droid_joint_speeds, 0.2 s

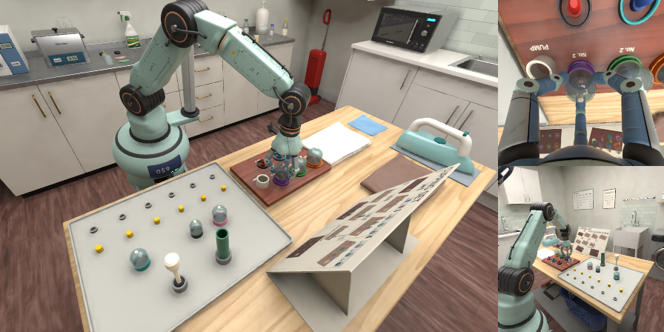R joints -29 29 83 -5 59 -25, 475 264 69, -1 0 -100, 57 83 0, 42, tips 0 -29 146, 24 14 145, -26 14 146. Torso joints 204. Base. Camera 872 -198 588, -60 47 -65, 60 80 4

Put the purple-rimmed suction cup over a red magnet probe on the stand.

[0.00, 0.04, 0.02, 0.00, -0.06, 0.01, 0.81, 0.000, 0.000, 0.000, 0.004, 0.007, 0.003, 0.000, 0.000, 0.000, 0.000, 0.000, 0.000, 0.00]
